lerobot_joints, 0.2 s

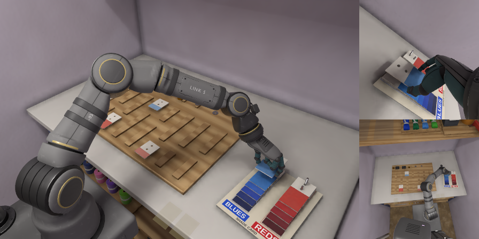R joints -16 52 -55 87 9 39 74, 513 -285 71, 14 -3 -99, -12 -99 1, 33, tips 12 9 104, 13 70 105, 6 38 52. Torso joints 514. Base. Camera -24 -442 651, 58 53 -62, 65 -76 -4
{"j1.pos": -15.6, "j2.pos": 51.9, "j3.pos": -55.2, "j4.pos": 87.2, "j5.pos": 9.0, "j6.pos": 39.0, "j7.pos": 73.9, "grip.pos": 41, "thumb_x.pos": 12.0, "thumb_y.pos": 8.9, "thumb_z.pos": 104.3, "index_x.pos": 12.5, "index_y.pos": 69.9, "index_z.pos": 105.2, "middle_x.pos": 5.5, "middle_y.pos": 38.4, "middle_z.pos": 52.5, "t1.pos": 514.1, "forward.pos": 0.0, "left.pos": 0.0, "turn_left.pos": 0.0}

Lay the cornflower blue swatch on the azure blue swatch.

{"j1.pos": -15.1, "j2.pos": 52.5, "j3.pos": -54.9, "j4.pos": 86.7, "j5.pos": 9.5, "j6.pos": 39.5, "j7.pos": 74.5, "grip.pos": 22, "thumb_x.pos": 13.5, "thumb_y.pos": 24.5, "thumb_z.pos": 102.8, "index_x.pos": 13.7, "index_y.pos": 54.5, "index_z.pos": 103.7, "middle_x.pos": 5.5, "middle_y.pos": 38.4, "middle_z.pos": 52.4, "t1.pos": 514.1, "forward.pos": 0.0, "left.pos": 0.1, "turn_left.pos": 0.0}
